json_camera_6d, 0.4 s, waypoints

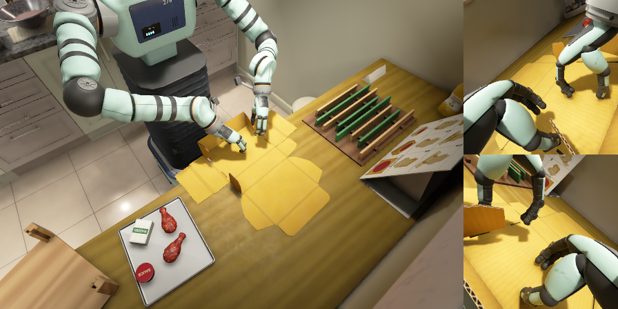R 15 -33 858, 20 41 89, 82 43 -38, 40, tips 13 13 104, 18 66 105, 3 65 105. L 81 -94 856, -19 69 70, -27 -73 63, 40, tips 11 -13 105, 18 -66 105, 3 -66 105. Base. Camera 1445, -3 -57 -82
{"right": {"position": [0.015, -0.033, 0.858], "rotation": [0.538, -0.805, 0.252, 0.820, 0.428, -0.381], "gripper": 0.040, "thumb": [0.013, 0.013, 0.104], "index": [0.018, 0.066, 0.105], "middle": [0.003, 0.065, 0.105]}, "left": {"position": [0.081, -0.094, 0.856], "rotation": [-0.944, 0.065, -0.324, -0.268, -0.726, 0.634], "gripper": 0.040, "thumb": [0.011, -0.013, 0.105], "index": [0.018, -0.066, 0.105], "middle": [0.003, -0.066, 0.105]}, "base": [0.000, 0.000, 0.000]}

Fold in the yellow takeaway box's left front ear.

{"right": {"position": [0.015, -0.028, 0.865], "rotation": [0.536, -0.806, 0.251, 0.822, 0.431, -0.373], "gripper": 0.041, "thumb": [0.010, 0.013, 0.104], "index": [0.018, 0.066, 0.105], "middle": [0.002, 0.069, 0.107]}, "left": {"position": [0.042, -0.090, 0.863], "rotation": [-0.938, 0.078, -0.337, -0.270, -0.772, 0.575], "gripper": 0.039, "thumb": [0.013, -0.015, 0.105], "index": [0.018, -0.066, 0.105], "middle": [0.003, -0.066, 0.106]}, "base": [0.000, 0.000, 0.000]}
